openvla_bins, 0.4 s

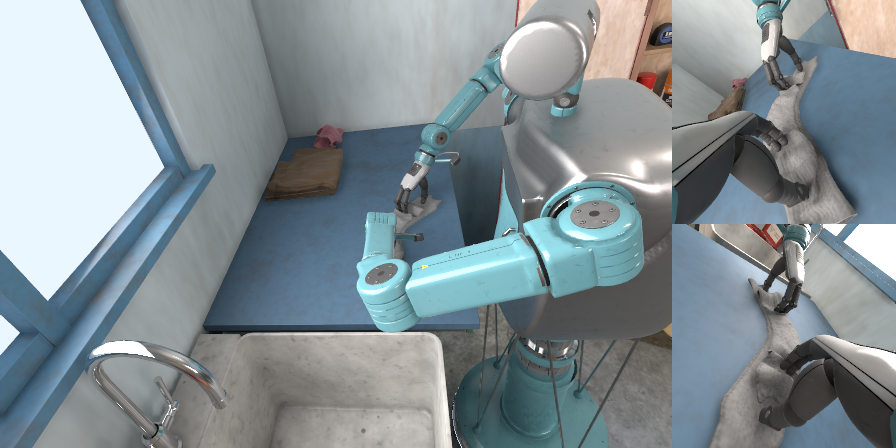R 248 -60 1265, 13 80 59, -84 41 -36, 63, tips 15 8 124, 21 85 125, 4 86 125. L 146 83 1111, 17 75 64, 5 64 -76, 63, tips 15 -8 124, 21 -85 125, 4 -86 125. Base. Camera 1634, -17 -78 -61

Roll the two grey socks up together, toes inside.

131 126 129 129 128 128 165 128 128 128 128 128 128 128 128 128 129 130 125 125 128 129 166 128 128 128 128 128 128 128 128 128 128 128 128
